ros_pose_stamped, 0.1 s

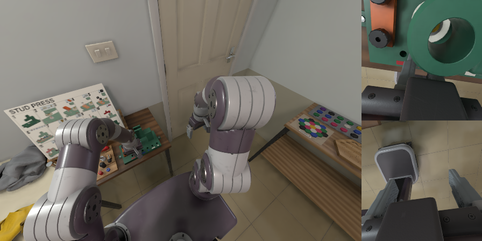R 276 -309 195, 0 0 -100, 0 -100 0, 94. L 431 26 14, 9 0 -100, 1 -100 0, 24. Base. Camera 7 -41 737, 54 -33 -77, -52 -86 0
right_pose: {position: {x: 0.2759, y: -0.3090, z: 0.1950}, orientation: {x: -1.000, y: 0.000, z: 0.001, w: 0.001}}
right_gripper: {position: 0.0940}
left_pose: {position: {x: 0.4309, y: 0.0263, z: 0.0140}, orientation: {x: -0.999, y: -0.003, z: -0.045, w: 0.002}}
left_gripper: {position: 0.0242}
base: {forward: 0.0000, left: 0.0000, turn_left: 0.000}

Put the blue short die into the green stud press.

right_pose: {position: {x: 0.2760, y: -0.3091, z: 0.1950}, orientation: {x: -1.000, y: 0.000, z: 0.000, w: 0.000}}
left_pose: {position: {x: 0.4310, y: 0.0262, z: 0.0211}, orientation: {x: -0.999, y: -0.003, z: -0.045, w: 0.001}}
left_gripper: {position: 0.0326}
base: {forward: -0.0001, left: -0.0001, turn_left: 0.000}
